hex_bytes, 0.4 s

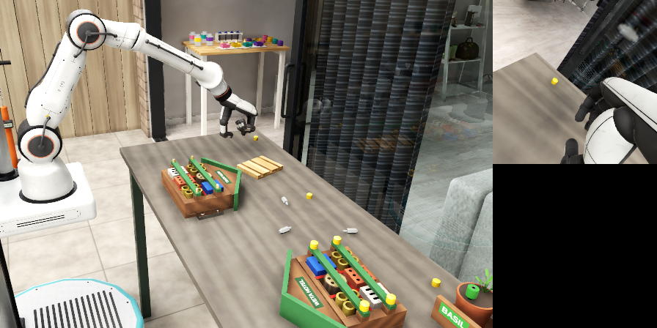R -6 645 1542, -1 100 -1, 84 1 54, 21, tips 24 37 154, 24 96 156, 9 62 105, -14 57 94, -30 55 85. Base. Camera 720, 2 44 90, 100 -4 0

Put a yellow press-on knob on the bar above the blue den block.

A55BE98757F680A78FD95800800800800800800800800800800800800800800800800800800
